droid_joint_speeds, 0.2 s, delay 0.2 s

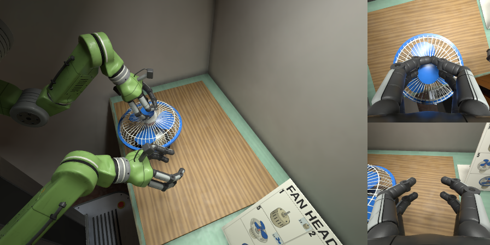R joints -23 -68 64 115 145 68 -90, 438 -109 985, 81 9 -57, 11 -99 0, 50, tips 18 -33 147, 18 33 146, -18 33 147, -18 -33 147. L joints -13 -49 86 94 51 -134 137, 435 109 1016, 42 -12 -90, -28 -96 0, 0, tips 18 8 140, 18 -3 138, -18 -28 147, -18 28 147. Torso joints 702. Base. Camera 375 -378 1505, 22 60 -76, 93 -36 -1

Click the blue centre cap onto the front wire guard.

[0.00, 0.00, 0.00, 0.00, 0.00, 0.00, 0.00, 0.60, 0.000, 0.000, 0.000, 0.000, 0.000, 0.000, 0.000, 0.000, 0.000, 0.000, 0.000, 0.000, 0.00, 0.00, -0.09, 0.04, -0.06, 0.08, -0.06, 1.00, 0.000, 0.062, 0.034, 0.000, -0.081, 0.056, 0.000, -0.083, 0.066, 0.000, 0.081, 0.069, 0.000, 0.000, 0.000, 0.00]
